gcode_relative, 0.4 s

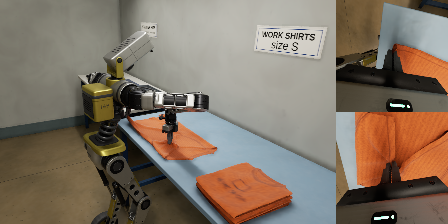R 308 -155 37, -2 -1 -100, 94 34 -2, 5. L 276 325 59, -25 3 -97, 96 -12 -25, 3. Base. Camera -541 -1208 724, 58 74 -34, 79 -61 2

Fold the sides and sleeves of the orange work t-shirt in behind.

T1 G91 G1 X14.7 Y-1.3 Z15.8 A-1.3 B4.3 C-0.1 S3.6
T2 G91 G1 X22.5 Y-4.1 Z15.2 A0.2 B2.0 C0.0 S0.0
